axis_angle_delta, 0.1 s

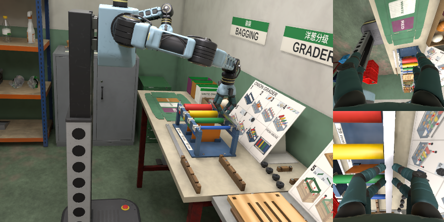R 554 -88 154, 1 0 -100, 100 3 1, 11, tips 19 -13 130, 19 15 131, -19 14 131, -19 -13 130. L 334 369 360, -8 -38 -92, 98 -21 0, 112, tips 19 66 131, 19 -66 131, -19 -66 131, -19 66 131. Base. Camera -22 -1324 620, 22 91 -35, 98 -20 10

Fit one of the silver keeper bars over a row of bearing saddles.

right position: -0.1 0.0 -1.4; gripper: 0.0; thumb: 0.0 2.3 -1.2; index: 0.0 -3.7 -2.5; middle: 0.0 -3.8 -2.5; ring: 0.0 3.6 -2.4
left position: 0.0 0.0 0.0; rotation: 0.72 -0.70 0.01 0.1
